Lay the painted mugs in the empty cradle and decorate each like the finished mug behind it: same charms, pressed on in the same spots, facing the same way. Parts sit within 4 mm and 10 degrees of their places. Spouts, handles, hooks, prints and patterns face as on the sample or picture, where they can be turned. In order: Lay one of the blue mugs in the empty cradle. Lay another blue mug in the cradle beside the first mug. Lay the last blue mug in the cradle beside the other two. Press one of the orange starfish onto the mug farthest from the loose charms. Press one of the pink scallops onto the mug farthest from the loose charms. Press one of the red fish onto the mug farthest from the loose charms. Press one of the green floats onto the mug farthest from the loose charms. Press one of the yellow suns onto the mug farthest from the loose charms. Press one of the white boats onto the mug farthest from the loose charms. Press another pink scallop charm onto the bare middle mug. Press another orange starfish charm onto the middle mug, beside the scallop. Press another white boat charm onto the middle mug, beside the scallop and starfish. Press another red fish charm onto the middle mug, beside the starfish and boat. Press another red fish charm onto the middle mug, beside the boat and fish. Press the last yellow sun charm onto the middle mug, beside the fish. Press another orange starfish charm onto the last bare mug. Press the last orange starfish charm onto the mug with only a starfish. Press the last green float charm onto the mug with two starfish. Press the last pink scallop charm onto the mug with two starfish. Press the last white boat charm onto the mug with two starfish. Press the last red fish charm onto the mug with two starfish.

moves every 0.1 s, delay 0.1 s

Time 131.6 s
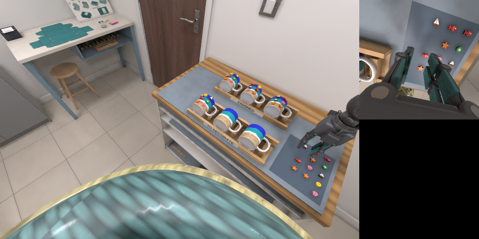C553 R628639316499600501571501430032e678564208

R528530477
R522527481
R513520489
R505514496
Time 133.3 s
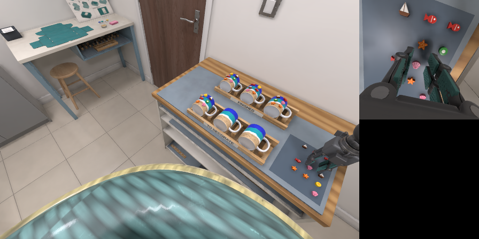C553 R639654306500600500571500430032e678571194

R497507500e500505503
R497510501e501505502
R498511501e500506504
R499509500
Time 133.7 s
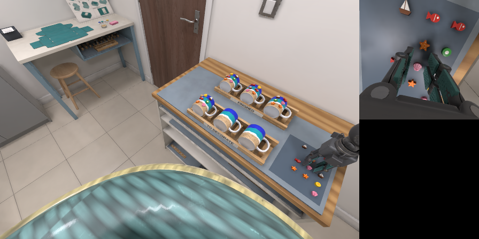C553 R639658307500600500571500430032e678573195

hold
hold
hold
R500501500500500500468
hold
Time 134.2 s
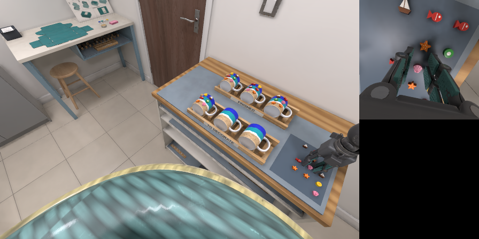C553 R639657306500600500571500430030e678572195

hold
R499501500
R499498500
R499493500
R495484503
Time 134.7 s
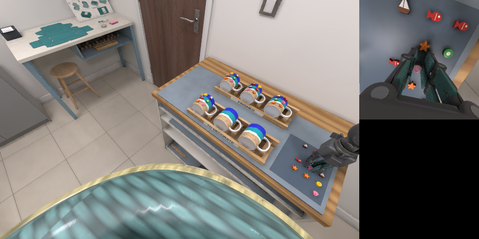C553 R639657306500600500571500430019e678572195

R487475507
R477468513
R469465518
R464465521e500485534
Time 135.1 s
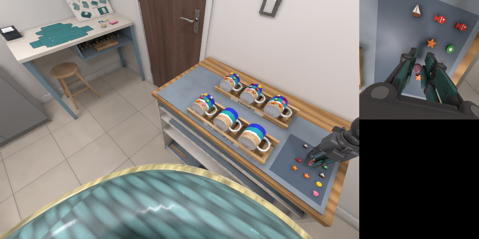C553 R632646310500600500571500430019e678566202

R462466522e499483536
R461469523499500499500e497481542
R458473524498500498500e494482550
R455480526497500498500
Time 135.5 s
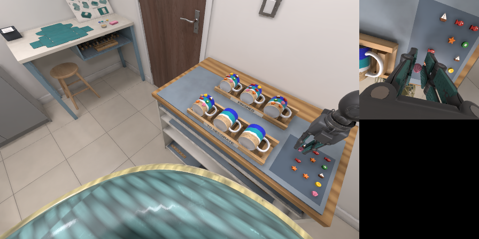C553 R615632320502600499571498430019e676559220

R454487527496500497500
R453493527495500496500
R453497528495500495500e478487568
R453500528495500495500e474489567
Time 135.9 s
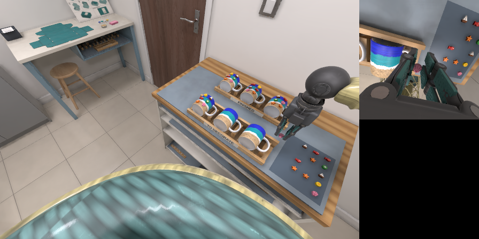C553 R596627331507599493571490430019e669552249

R452501528495500495500e470490566
R452500527495500495500e465491565
R452500527495500495500e462491561
R453500527495500494500e458493559
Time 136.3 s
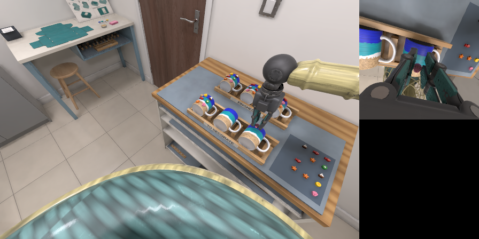C553 R575628343515598485569478431019e654548277

R453500528495500494500e455494556
R453500528495500495500e454497552
R454499527495500495500e452498548
R461504521496499496500e458501539
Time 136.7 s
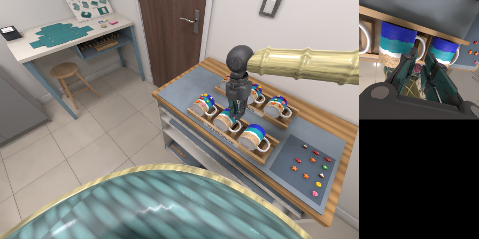C553 R555628355523594476567467433019e634546300

R474512513497499497500e472506526
R488515505499500498500
R498513500
R501508498
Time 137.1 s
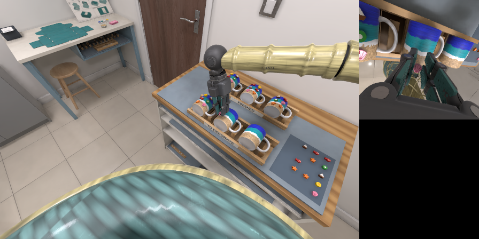C553 R545632359528592473566461435019e625548308

R501503499
hold
hold
hold
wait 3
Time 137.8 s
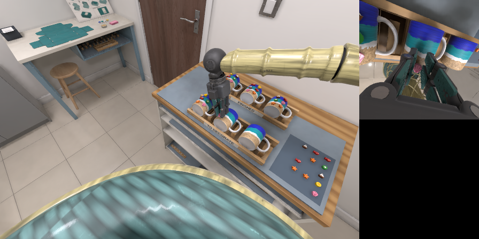C553 R545634359527592473566462435019e626549307

hold
hold
R501500499
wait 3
R501503500
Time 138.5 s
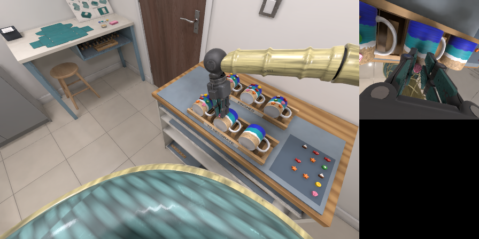C553 R546634359527592473566462435019e626549307

R502506500
R503506500500501500500
R502505499
hold
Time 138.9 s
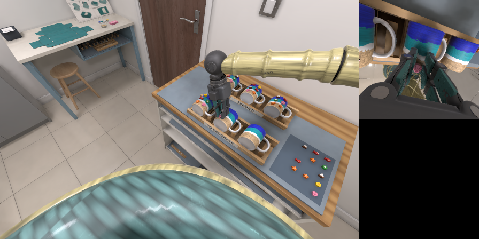C553 R547636359527592473565462435019e627550307

hold
R500501500500500500510
R500501500500500500505
hold
hold
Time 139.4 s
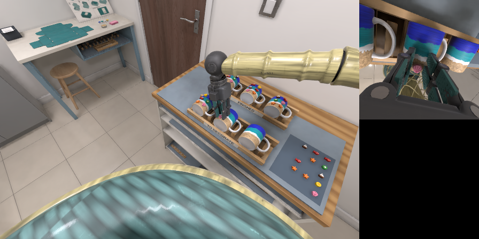C553 R547637359527592473565462435024e627550307

hold
hold
R498494501
R497490502
R497491502
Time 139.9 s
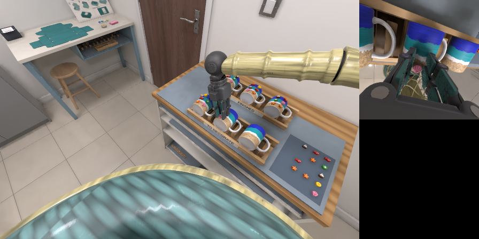C553 R546635359527592473565462434024e626549307

R498496502
hold
hold
R500499499500500500476
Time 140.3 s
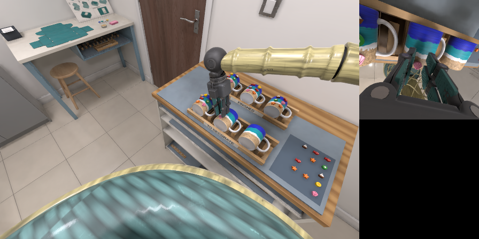C553 R546633360527592473565462434024e626549307

hold
hold
hold
hold
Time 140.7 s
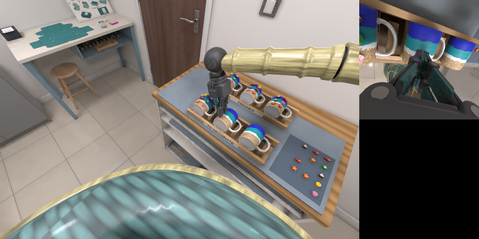C553 R546633360527592473565462434000e626548307

R501503499
R502507498
R502508498
R502506498
hold
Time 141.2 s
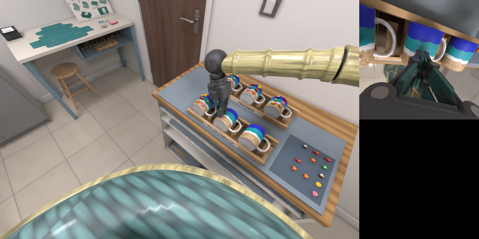C553 R546635359527592473565462434000e626549307

hold
R499498501
R498490502
R502480499501500501500
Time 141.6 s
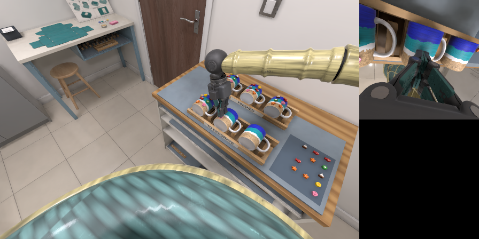C553 R546634359527592473565462434000e626548307

R510477493503500502532
R524485482504500504500e532495471
R537495473505500505500e545501458
R543500468505500506500e549504450
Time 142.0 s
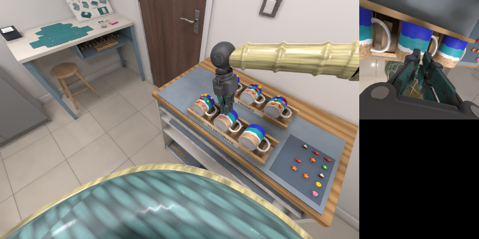C553 R553627354523595477567468433030e639546295

R543500467505500506500e547505446
R541499468505500505500e544506444
R542500468505499505500
R542500468505500505500
